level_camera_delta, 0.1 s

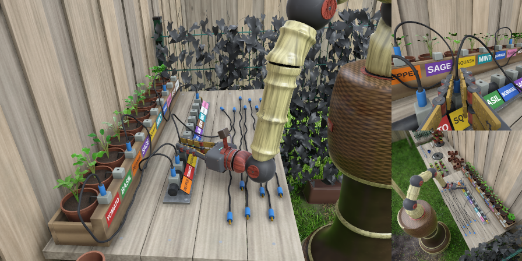R -77 499 881, -78 5 62, 62 -2 78, 12. Base. Camera 579, -3 45 89, 100 7 0

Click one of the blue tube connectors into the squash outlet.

R501500499500500500510 B500500500
